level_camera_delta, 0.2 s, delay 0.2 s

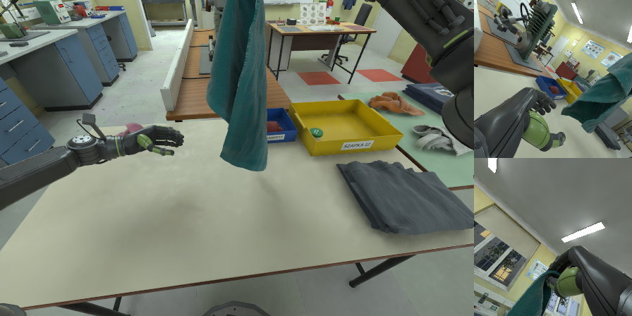R 33 -71 445, -98 20 3, -20 -98 1, 0, tips 17 42 123, 22 56 126, 4 54 123, -13 50 122, -28 52 109. L -186 357 426, 95 25 -20, -21 2 -98, 50, tips 15 -14 124, 21 -79 126, 4 -79 125, -12 -80 122, -28 -82 109. Base. Head 8 44. Camera 529, 0 70 72, 100 0 0

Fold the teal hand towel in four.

R501499500t500512495i499489496m500499500r500500500 L500500500500500500499t500500500i500500500m500500500r500500500l500500500 B500500500 E500500
